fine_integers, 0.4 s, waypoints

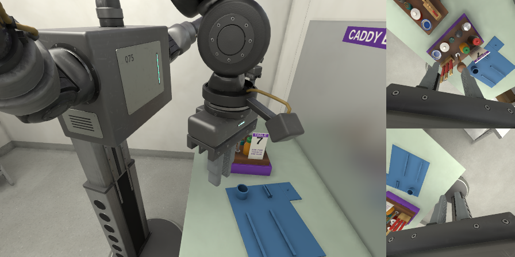R 410 -240 1281, -1 0 -100, -42 -91 0, 18. L 409 387 1216, 1 1 -100, 73 -68 0, 47. Base. Camera 440 -473 1507, -27 81 -51, 95 32 0
41011,-23995,128097,30663,-6755,-156,1800,40919,38724,121615,-28782,-12464,-206,4747,0,0,0

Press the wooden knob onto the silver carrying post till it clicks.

40999,-24017,128092,30675,-6756,-156,1800,41123,27803,126646,-30606,-6907,75,4747,2,0,-2
